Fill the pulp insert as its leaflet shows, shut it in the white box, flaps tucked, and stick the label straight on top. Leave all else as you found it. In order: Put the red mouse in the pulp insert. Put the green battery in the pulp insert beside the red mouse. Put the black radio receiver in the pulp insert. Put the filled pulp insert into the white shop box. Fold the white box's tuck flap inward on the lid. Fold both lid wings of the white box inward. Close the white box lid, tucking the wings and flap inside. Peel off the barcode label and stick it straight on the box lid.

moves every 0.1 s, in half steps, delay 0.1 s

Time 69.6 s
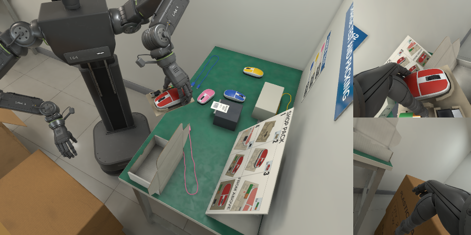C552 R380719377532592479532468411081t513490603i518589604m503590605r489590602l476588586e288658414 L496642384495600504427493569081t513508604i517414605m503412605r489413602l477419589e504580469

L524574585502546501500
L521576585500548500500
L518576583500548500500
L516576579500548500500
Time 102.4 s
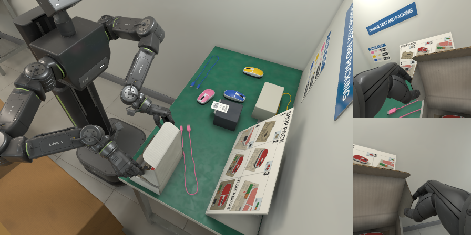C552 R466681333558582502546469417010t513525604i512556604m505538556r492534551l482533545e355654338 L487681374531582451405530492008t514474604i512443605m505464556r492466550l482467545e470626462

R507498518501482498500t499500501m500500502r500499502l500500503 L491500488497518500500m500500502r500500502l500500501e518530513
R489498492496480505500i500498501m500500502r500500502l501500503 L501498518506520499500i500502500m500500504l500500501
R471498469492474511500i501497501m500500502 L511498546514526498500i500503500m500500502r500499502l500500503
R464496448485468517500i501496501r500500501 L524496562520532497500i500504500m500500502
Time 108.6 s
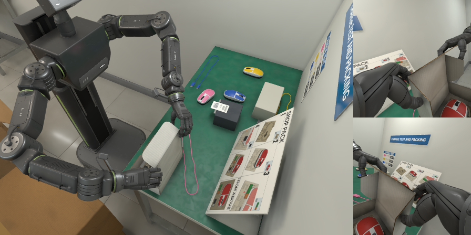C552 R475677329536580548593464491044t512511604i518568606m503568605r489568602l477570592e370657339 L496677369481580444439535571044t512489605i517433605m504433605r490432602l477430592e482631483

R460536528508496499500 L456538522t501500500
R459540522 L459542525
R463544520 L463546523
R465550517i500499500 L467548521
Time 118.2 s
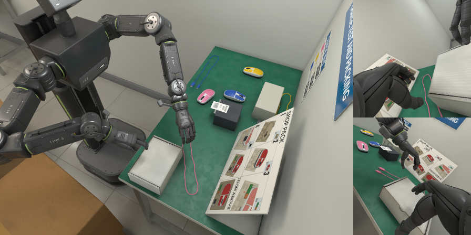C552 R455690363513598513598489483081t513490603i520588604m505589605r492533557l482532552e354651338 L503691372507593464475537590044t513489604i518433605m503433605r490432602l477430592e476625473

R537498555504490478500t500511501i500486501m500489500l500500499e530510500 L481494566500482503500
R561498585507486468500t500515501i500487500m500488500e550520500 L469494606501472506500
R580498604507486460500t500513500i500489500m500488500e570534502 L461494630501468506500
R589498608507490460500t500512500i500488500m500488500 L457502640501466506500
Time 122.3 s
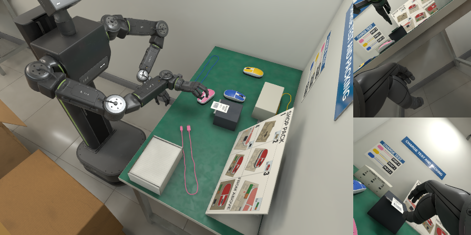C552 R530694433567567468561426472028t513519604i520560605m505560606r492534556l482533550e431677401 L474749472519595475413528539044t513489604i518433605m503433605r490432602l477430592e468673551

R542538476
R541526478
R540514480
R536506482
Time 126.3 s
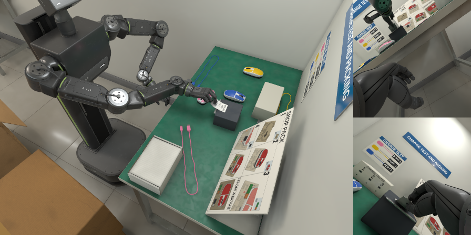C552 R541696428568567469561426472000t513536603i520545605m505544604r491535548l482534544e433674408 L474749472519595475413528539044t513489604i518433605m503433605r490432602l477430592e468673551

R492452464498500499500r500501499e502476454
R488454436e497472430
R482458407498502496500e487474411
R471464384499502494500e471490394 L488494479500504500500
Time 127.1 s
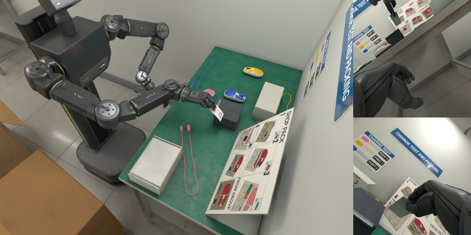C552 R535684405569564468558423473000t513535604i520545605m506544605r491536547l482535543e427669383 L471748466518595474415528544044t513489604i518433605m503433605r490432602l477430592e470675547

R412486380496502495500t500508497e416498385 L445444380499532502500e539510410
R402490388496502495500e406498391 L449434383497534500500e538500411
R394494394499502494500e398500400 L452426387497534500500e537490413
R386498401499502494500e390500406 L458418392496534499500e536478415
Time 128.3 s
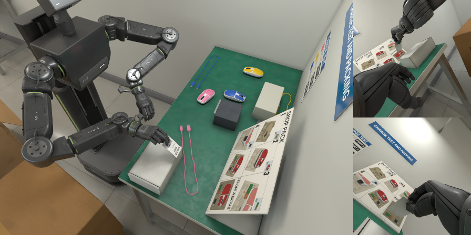C552 R484684361573557464552418474000t513536604i520544605m505544605r491536547l482535543e376668342 L456710416506594466449532579044t513489604i518433605m503433605r490432602l477430592e486662509

R421514482t499507498i499495498 L553400415499526484500
R460508493 L566408414500524483500
L579420414500522483500e496420458
Rt499504499i499497499m500497499 L589432414500520483500e494428458
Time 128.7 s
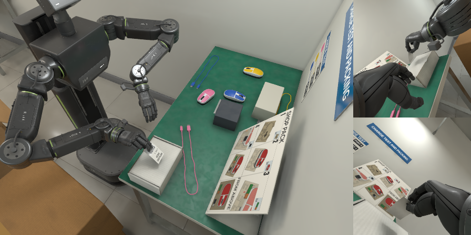C552 R469686357574556463550417475000t512535604i520544605m505544605r491536547l482535543e362666340 L463695402508593465463535586044t513489604i518433605m503433605r490432602l477430592e488648503

L596446414500518483500e490436450
L603460414500516483500e486446442
Rt499504498 L607472415502514484500
L610484415502512484500
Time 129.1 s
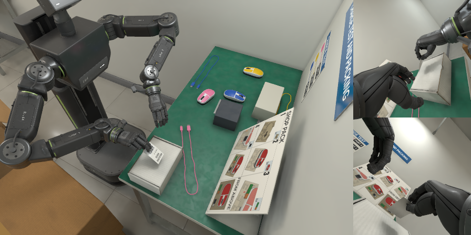C552 R469686357574556463550417475000t512535604i519544605m505545605r491536547l482535543e361666340 L478686388512593465476537590044t513489604i518433605m503433605r490432602l477430592e486637495

L612494416502510484500
L595496428501508486500
L566496454e477488443
Le490502470
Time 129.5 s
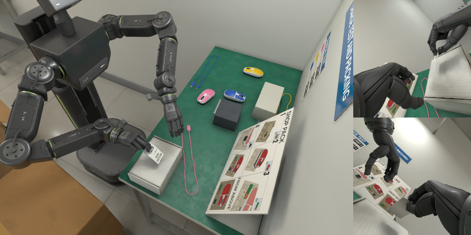C552 R469686357574556463550417475000t512535604i519544605m505544605r491536547l482535543e361666340 L494685374516593466485537592044t513489604i518433605m503433605r490432602l477430592e482630483

hold
hold
hold
hold
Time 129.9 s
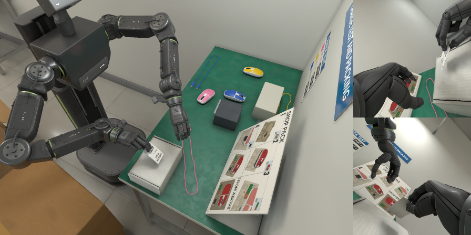C552 R469686357574556463550417475000t512535604i519544605m505544605r491536547l482535543e361666340 L499684371518592465487537592044t513489604i518433605m503433605r490432602l477430592e481630479

hold
L498500503
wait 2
R501498506
hold
R501498506
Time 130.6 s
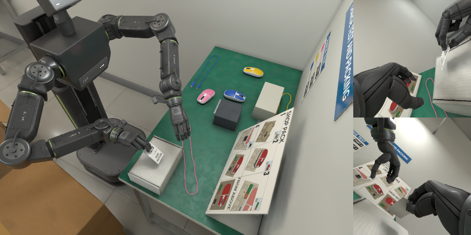C552 R469686357574556463550417475000t512535604i519544605m505544605r491536547l482535543e361666340 L499685371519592465486537592044t513489604i518433605m503433605r490432602l477430592e481630479

hold
hold
hold
R503516502506504502500 L493504492
R507532500511510506500 L487510483
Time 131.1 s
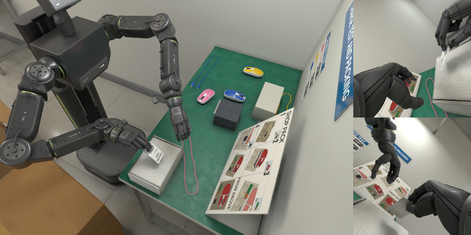C552 R469686357574556463550417475000t512535604i519544605m505544605r491536547l482535543e362666340 L499685371519592465486537592044t513489604i518433605m503433605r490432602l477430592e481630479

R508542499516512512500 L483514473
R508540499517510517500 L483516470
R506532499517506525500 L481516469
R503524502517502527500 L480516470
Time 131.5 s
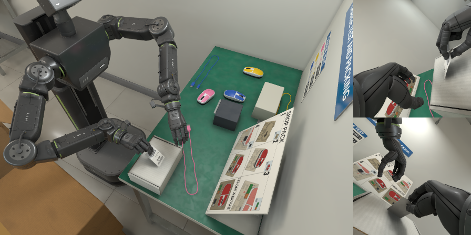C552 R470693356568563463553423465000t512535604i519544605m505544605r491536547l482535543e364668341 L497687367519592465487537592044t513489604i518433605m503433605r490432602l477430592e480633476

R500518503516500529500 L480516470
R502514501516500532500 L480516470
R502514501516500532500 L479516467
R504512501516500532500 L481516469
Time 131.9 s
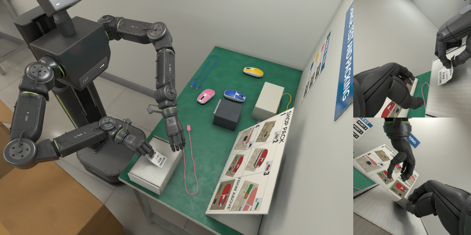C552 R471697356557576469564436459000t512535604i519544605m505544605r491536547l482535543e366667341 L494690362519592465486537592044t513489604i518433605m503433605r490432602l477430592e478636471

R504512501516500532500 L481516469
R504512501515500531500e521476495 L481514471
R502508501511500523500 L485510479
Le493520485
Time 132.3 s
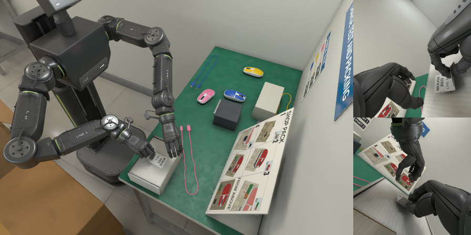C552 R471699356543587476574451454000t512535604i519544605m505544605r491536547l482535543e368664340 L491692356518592465486537592044t513489604i518433605m503433605r490432602l477430592e475639465

hold
hold
hold
hold
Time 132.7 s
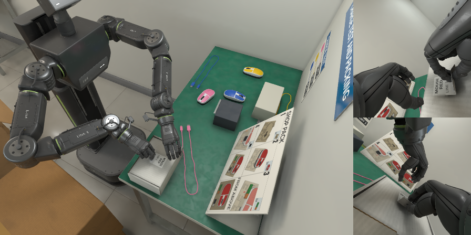C552 R471700356540589478576455453000t512535604i519544605m505544605r491536547l482535543e370662340 L490693355519592465486537592044t513489604i518433605m503433605r490432602l477430592e474641464

hold
hold
hold
L497498508
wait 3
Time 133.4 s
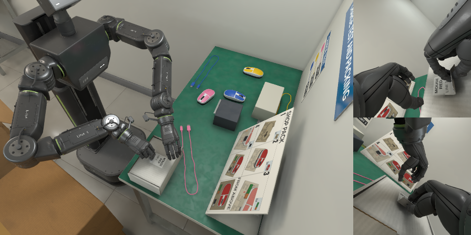C552 R471700356540589478576455453000t512535604i519544605m505544605r491536547l482535543e370662340 L490693355519592465486537592044t513489604i518433605m503433605r490432602l477430592e475641464

L499500504
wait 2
L483504490e493518490
L466510475e485534479
Re502504501 L453514463e478546466
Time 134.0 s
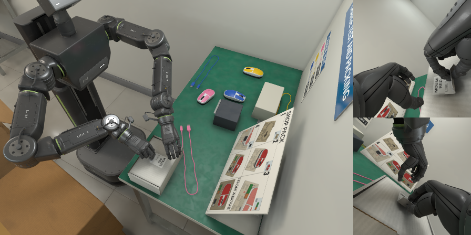C552 R471700356540589478576455453000t512535604i519544605m505544605r491536547l482535543e370662340 L490693355519592465486537592044t513489604i518433605m503433605r490432602l477430592e475641464

L450516460e473548463
L456518465e474552468
L465522474e477552478
L479526485e481548481
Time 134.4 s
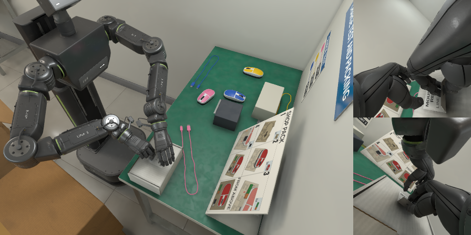C552 R471700356540589478576455453000t512535604i519544605m505544605r491536547l482535543e370663340 L483696349518592465486537592044t513489604i518433605m503433605r490432602l477430592e471648460

L488528493e487542488
hold
Rt500506499 L494512501
Rt500507498i500497498m500496498 L496510502
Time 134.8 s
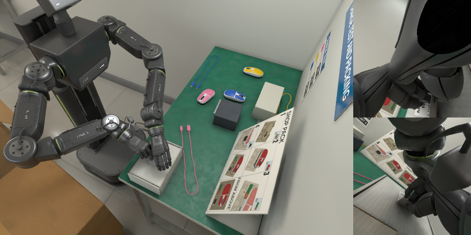C552 R471700357540589478576455453000t512535604i519544604m505544605r491536547l482535543e369663340 L481699347518592465486537592043t512489604i518433605m503433605r490432602l477430592e469654458

R502496501t500508497i500496498
Rt500508497i499496498
hold
Rt500506498i499497499 Lt502503500
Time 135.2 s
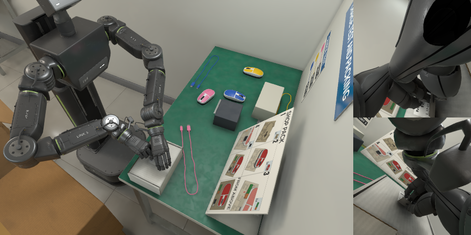C552 R471700356540589478575454453000t512535604i520543604m505544605r491536547l482535543e369663340 L480699347518592466486537592042t511487604i518433605m503433605r490432602l477430592e469655458

Rt500502499i500499499m500499499
Rt500499500i501500500m500501500 Lt503504501
Rt500499500i501502500m500502500
Rt500498500i500503500m500502500
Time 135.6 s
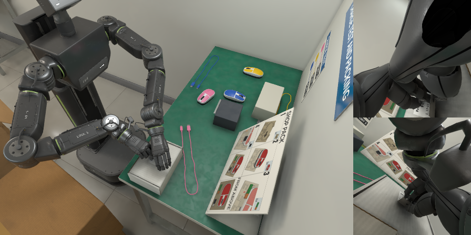C552 R471700356540589478575454453000t512534604i520543604m505545605r491536547l482535543e369663340 L480699347517592466486536592042t511487604i518433605m503433605r490432602l477430592e469654458

Rt500497500i500504500m500503500 Lt503505501
Rt500493500i501508500m500506500r500499501l500500501 Lt504505500
Rt500489500i501514501m500509500r500498503l501498502
Rt500488500i501517502r500499505l500499504 Lt504506500
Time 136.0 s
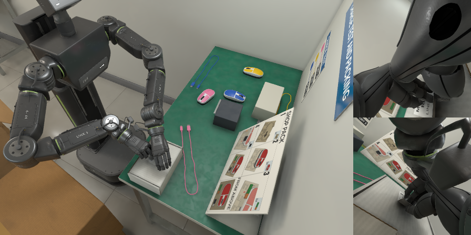C552 R470700356540589478575454453003t512531604i519544603m505549605r491535547l482535543e369663340 L481699347517592466486536592042t512487605i518433605m503433605r490432602l477430592e469654458

Rt500490500i501517502l500499503
R503490502t500492501i501516502r500500502
R500488503i501515501r500500502l500500501 Lt503505500
R496486505i501514501l501500501
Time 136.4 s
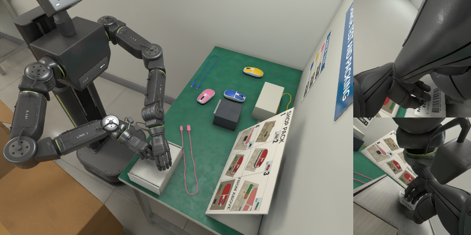C552 R470701357540589478575454453019t513523603i519553604m505556605r492534552l482533547e369663340 L481699347516593466486536592043t513489605i518433605m503433605r490432602l477430592e469654458

R491484508502500501500i501514501r500500502l501500501
R484480511t500494501r500500502l500500501 Lt502504500
R477476515t500495501l500500501 Lt501503500
R470472517t500500501l500500501
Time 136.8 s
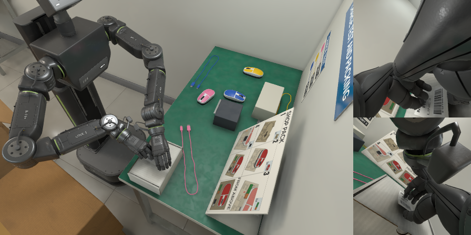C552 R469700357540589478576454453026t513519604i519560606m505556605r492534554l482533548e368663340 L480699347516593466486536592045t514491605i518433605m503433605r490432602l477430592e469654458

R461464519t500504500i502505500r500500501l500500501 Lt501502500
R453458513t500505499i502501500l500500501 L498508499498498496500
R446448495i501497500 L501508498
R440438480t500502500i499491500l501500501 L501506498t502502500
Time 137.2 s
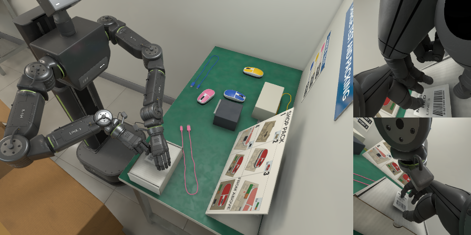C552 R463695360540589478575454453028t513521605i521566606m505556605r492534555l482533549e364661339 L480699347518592466487537592045t512490604i518433605m503433605r490432602l477430592e469655458

R437428468i499491499 L500496500e499510502
R434422461 L495484504e504512505
R434418459i500497500 L476482512t502500500
R434422461 L459486522
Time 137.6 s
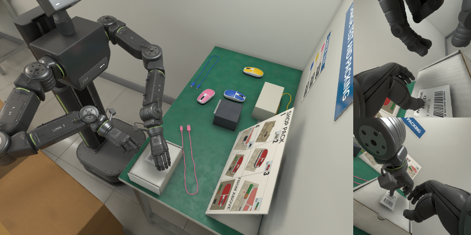C552 R454685355540589479576455453021t513523605i520557605m505556605r492534556l482533550e352654339 L480699347519592466486537592046t513491604i518433605m503433605r490432602l477430592e469655458

R450442473 L459502525t499498500
R471464486 L471516519
L487520510
L495516504t499499500
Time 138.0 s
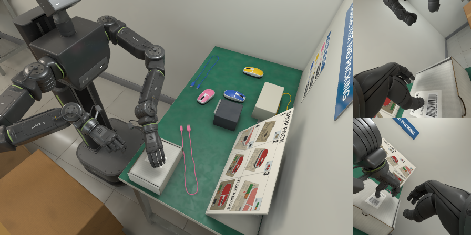C552 R446675350540589478576455453021t513523605i520556605m505556605r492534556l482533550e340649341 L475698350519592465486537592045t513490604i518433605m503433605r490432602l477430592e471658461

hold
L499504502
L499492502
L495480504t501501501
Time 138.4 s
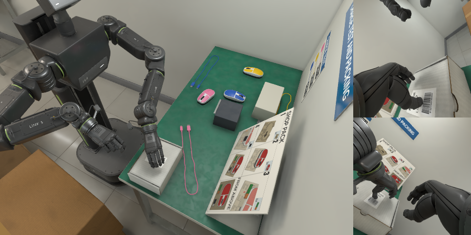C552 R445674350540589478576455453021t513523605i520556605m505556605r492534556l482533550e340648341 L474700350519592466486537592043t512488604i518433605m503433605r490432602l477430592e471659461

L479478512
L461484523
L458502524
L471518519
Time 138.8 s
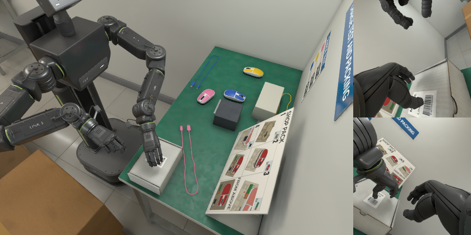C552 R445675349540589479576455453021t513523605i520556605m505556605r492534556l482533550e340648341 L472697351519592465486537592044t512489605i518433605m503433605r490432602l477430592e472658462

L486522509
hold
hold
L499502504t501501500
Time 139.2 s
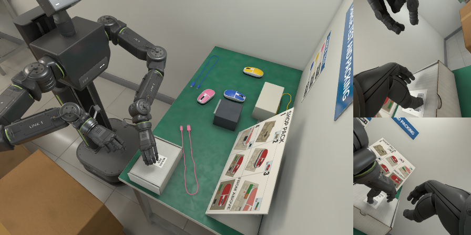C552 R445675350540589478576455453021t513523605i520556605m505556605r492534556l482533550e340648341 L468700353519592465486538592043t512488605i518433605m503433605r490432602l477430592e473661464

L503484510
L507462520t502502500e517472517
L513440539
L519430561
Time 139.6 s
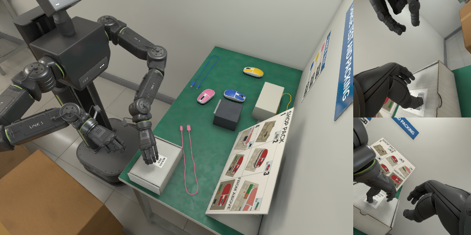C552 R445675349540589479576455453021t513523605i520556605m505556605r492534556l482533550e340648341 L468698354519592465486537592043t512489605i518433605m503433605r490432602l477430592e473660465

L525428578
L529428589
L531428593
L530432591e535452581
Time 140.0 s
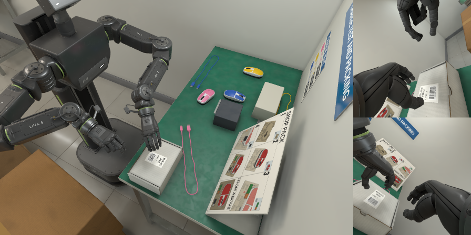C552 R445675350540589479576455453021t513523605i520556605m505556605r492534556l482533550e340648341 L472688364519592465486538592044t513489605i518433605m503433605r490432602l477430592e480653474

L522450568
L512470541
L506486519
hold
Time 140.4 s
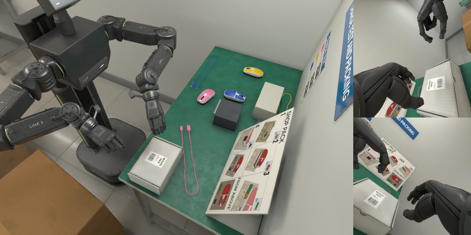C552 R445675350540589478576455453021t513523605i520556605m505556605r492534556l482533550e340648341 L476679375519592465486538592044t513489605i518433605m503433605r490432602l477430592e485648485

hold
hold
R499498504
hold
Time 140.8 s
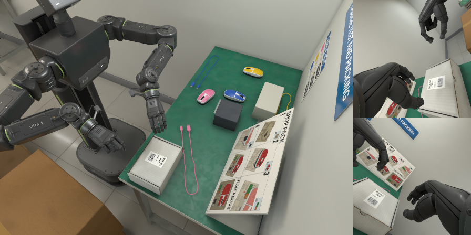C552 R445675349540589479576455453021t513523605i520556605m505556605r492534556l482533550e340648341 L476679376519592465486537592044t513489605i518433605m503433605r490432602l477430592e485647486

hold
hold
hold
L499498502
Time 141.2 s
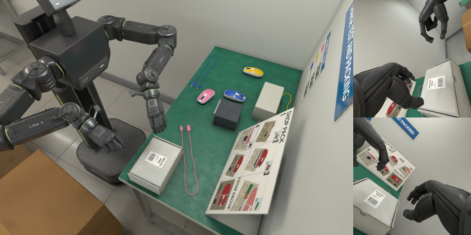C552 R445675350540589478576455453021t513523605i520556605m505556605r492534556l482533550e340648341 L476679376519592465486537592044t513489605i518433605m503433605r490432602l477430592e485647486

hold
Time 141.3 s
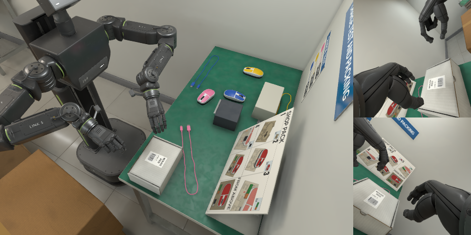C552 R445675350540589478576455453021t513523605i520556605m505556605r492534556l482533550e340648341 L476679376519592465486537592044t513489605i518433605m503433605r490432602l477430592e485647486

hold
hold
hold
hold
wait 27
done
